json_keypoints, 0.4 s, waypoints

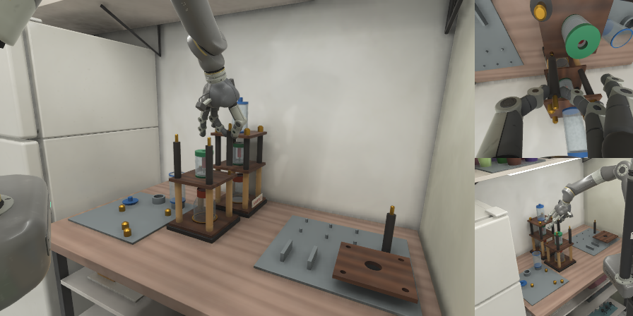R 650 291 319, 40 22 -89, -32 94 9, 15, tips 0 -19 175, 30 96 176, 0 19 177, -30 95 176. Base. Camera 187 -419 417, 56 80 -21, 82 -57 2
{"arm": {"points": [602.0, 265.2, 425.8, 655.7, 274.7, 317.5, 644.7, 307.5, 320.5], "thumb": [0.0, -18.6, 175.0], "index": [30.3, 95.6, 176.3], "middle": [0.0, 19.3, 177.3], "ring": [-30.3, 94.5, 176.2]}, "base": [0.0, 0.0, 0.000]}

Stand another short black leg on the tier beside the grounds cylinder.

{"arm": {"points": [602.4, 266.1, 418.3, 653.4, 281.7, 310.3, 647.1, 300.9, 312.0], "thumb": [0.0, 7.4, 162.6], "index": [30.3, 95.5, 176.4], "middle": [0.0, -22.3, 154.5], "ring": [-30.3, 94.2, 176.3]}}
